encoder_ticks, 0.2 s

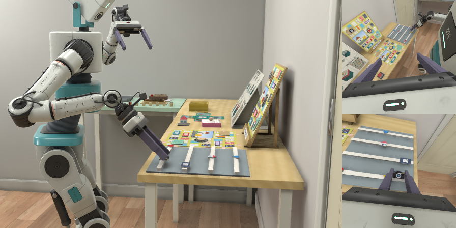R joints -47 32 42 134 38 -58 18, 338 -502 847, 66 -22 -72, -31 -95 0, 39. L joints 66 65 -12 131 -58 88 2, 316 153 1198, 27 -71 -65, -94 -33 -2, 128. Torso joints 353. Base. Camera 110 -1852 1236, 18 97 -18, 98 -18 0
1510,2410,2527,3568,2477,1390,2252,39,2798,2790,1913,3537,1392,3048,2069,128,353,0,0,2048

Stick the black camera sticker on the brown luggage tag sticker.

1599,2435,2434,3603,2389,1308,2333,24,2798,2790,1913,3537,1392,3048,2069,128,353,0,0,2048
